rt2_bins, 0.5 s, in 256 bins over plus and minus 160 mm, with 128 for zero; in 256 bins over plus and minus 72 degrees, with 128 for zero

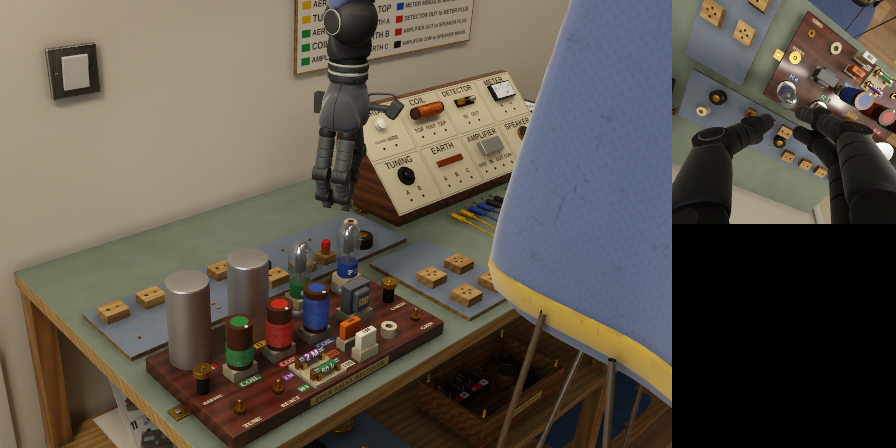R 608 -88 193, -1 1 -100, -46 89 2, 25, tips 0 -25 176, 15 23 178, -15 23 179. Base. Camera -166 665 670, 65 -62 -44, -68 -73 4

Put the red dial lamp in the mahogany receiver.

0 189 91 70 127 128 86 214 128 128 128 128 128 128 128 128 128 128 128 128
